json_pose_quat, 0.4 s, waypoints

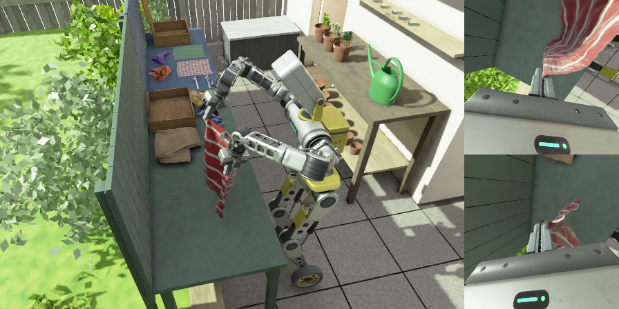R 495 -111 1233, 52 4 -85, -78 -37 -50, 2. L 456 187 1158, 28 -11 -95, -95 -20 -25, 2. Base. Camera 591 1146 2112, -12 -74 -66, -98 19 -3
{"right": {"position": [0.495, -0.111, 1.233], "rotation": [0.169, -0.801, 0.533, -0.213], "gripper": 0.002}, "left": {"position": [0.456, 0.187, 1.158], "rotation": [0.045, -0.762, 0.629, -0.146], "gripper": 0.002}, "base": [0.000, 0.000, 0.000]}

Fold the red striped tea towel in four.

{"right": {"position": [0.466, -0.126, 1.206], "rotation": [0.060, -0.787, 0.592, -0.164], "gripper": 0.000}, "left": {"position": [0.442, 0.213, 1.166], "rotation": [0.077, -0.741, 0.665, -0.053], "gripper": 0.000}}
